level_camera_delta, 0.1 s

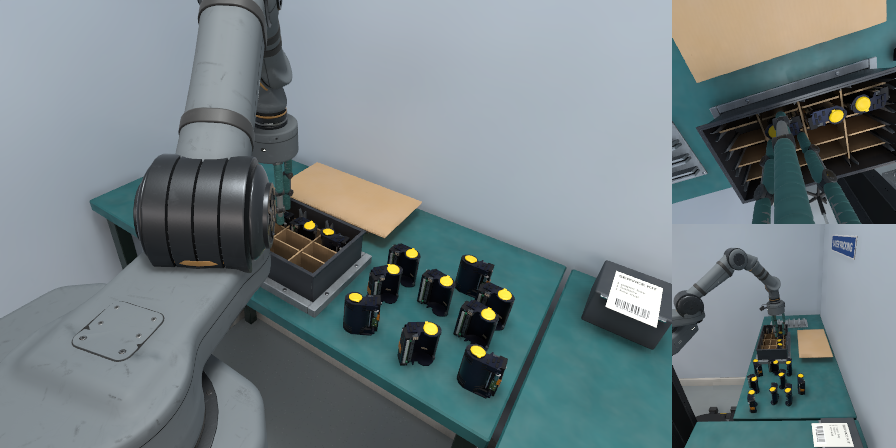R -104 527 781, 1 100 5, 99 -1 -17, 45. Base. Camera 613, 2 58 81, 100 -4 0

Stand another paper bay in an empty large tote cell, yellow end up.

R502492499500500500500
